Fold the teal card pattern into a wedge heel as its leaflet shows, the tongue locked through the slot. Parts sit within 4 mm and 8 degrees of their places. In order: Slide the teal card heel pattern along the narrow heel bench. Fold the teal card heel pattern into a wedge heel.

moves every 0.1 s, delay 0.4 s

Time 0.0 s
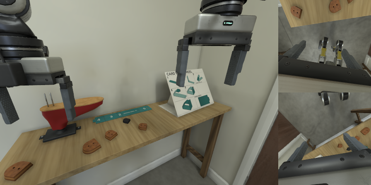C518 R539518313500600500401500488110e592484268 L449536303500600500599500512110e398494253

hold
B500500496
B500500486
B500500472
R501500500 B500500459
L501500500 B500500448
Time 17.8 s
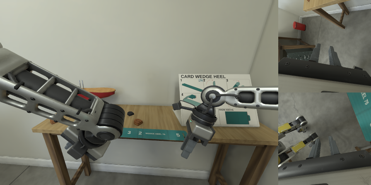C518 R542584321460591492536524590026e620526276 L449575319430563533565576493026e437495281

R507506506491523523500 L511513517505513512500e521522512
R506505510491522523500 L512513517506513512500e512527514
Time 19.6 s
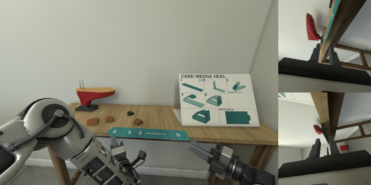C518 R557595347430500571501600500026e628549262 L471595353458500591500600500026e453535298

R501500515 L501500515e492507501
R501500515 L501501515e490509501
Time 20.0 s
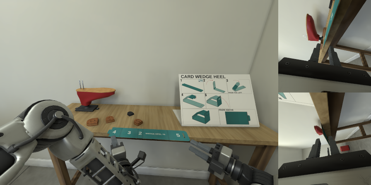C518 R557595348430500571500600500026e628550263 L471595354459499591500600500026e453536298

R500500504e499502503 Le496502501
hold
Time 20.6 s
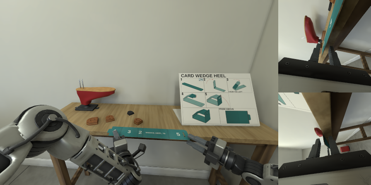C518 R557594356430500571500600500026e626550267 L471594361459500591500600500026e449539298

hold
hold
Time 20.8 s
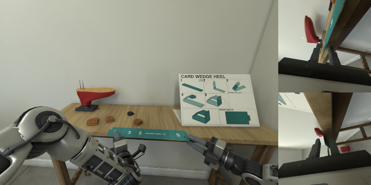C518 R557595356430500571500600500026e626551267 L471595361459500591500600500026e449540298

hold
L500492500500500506500e498498500
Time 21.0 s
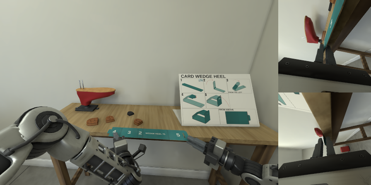C518 R557595356430500571500600500002e626551267 L471595361459499591500600500001e449540298

L501484500501500514500e496499500
L504476500502500522500e497499500
L507470499502500528500e497498500
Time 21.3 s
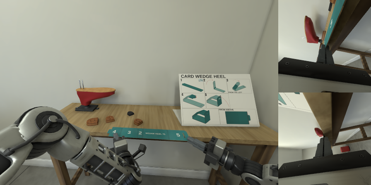C518 R557595356430500571500600500001e626551267 L471595361459500591500600500001e449540298

L512467499503500531500e499497500
L516468499503500531500e500498500
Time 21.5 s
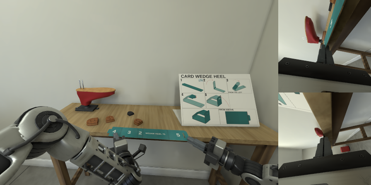C518 R557595356430500571500600500001e626551267 L471593361459498591496600500001e449540298

L519470498503500530500e501498500
L521473498502500530500e500498500
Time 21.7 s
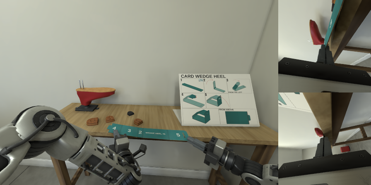C518 R558595356430500571500600500001e626551267 L472586361460488591474597501001e447539298

L526476498502500530500e501499500
L529478498503500530500e504499500
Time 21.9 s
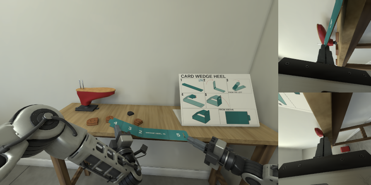C518 R558595356430500571500600500001e626551267 L474581361463480591457590503001e447539298

L532481497503500531500e506499500
L534484497502500531500e505500500
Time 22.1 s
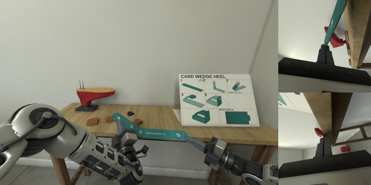C518 R558595356430500571500600500001e626551267 L479573361470468590433574504001e447538298

L537489497502500531500e505503500
L538494497503501531500e505504500
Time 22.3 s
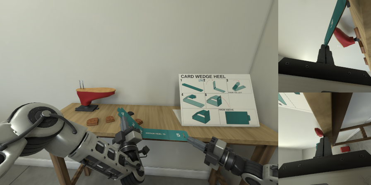C518 R558595356430500572500600500001e626551267 L485567360478461590418557505001e448537298

L538499497502501531500e505504500
L537503497502500531500e502506500
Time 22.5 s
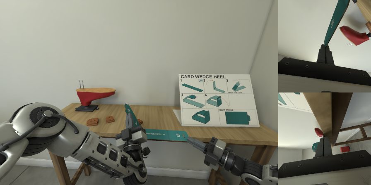C518 R558595356430500571500600500001e626551268 L491565360486457589409541505001e449538298

L535507497502500529500e502508500
L531510498502500527500e503507500
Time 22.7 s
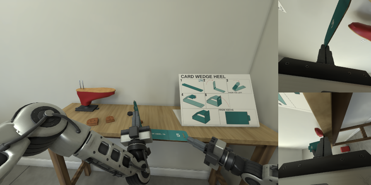C518 R557595356430500571500600500001e626551267 L501561359499453588401513506001e450538298

L525511498502500522500e502506501
L518510498501500517500e501506500
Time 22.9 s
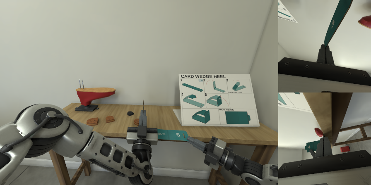C518 R557595356430500571500600500001e626551267 L507561359508453588400495506001e451538298

L512508499500500514500e497505500
L508508500500500513500e492505500
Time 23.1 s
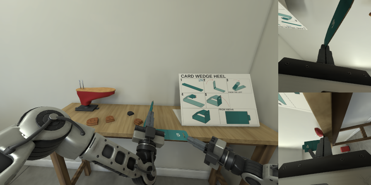C518 R557594356430500571500600500001e626550267 L515562358518455587404472506001e452540298

L506509500501500516500e490506501
Re501501499 L506511500502500520500e489505500
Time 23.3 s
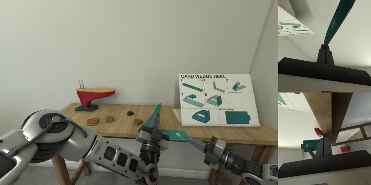C518 R557595356430500571500600500001e626551267 L522565358527458587412453505001e453543298

L505511500501500521500e488498500
Re500499500 L502510501501500520500e490495499
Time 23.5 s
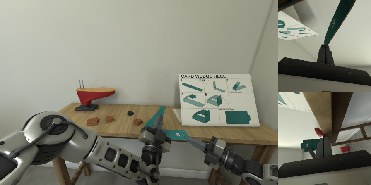C518 R557595356430500571500600500001e625550268 L525567358531461587417444505001e451544298

L501510500501500518500e492494501
L500508501500499516500e494492501
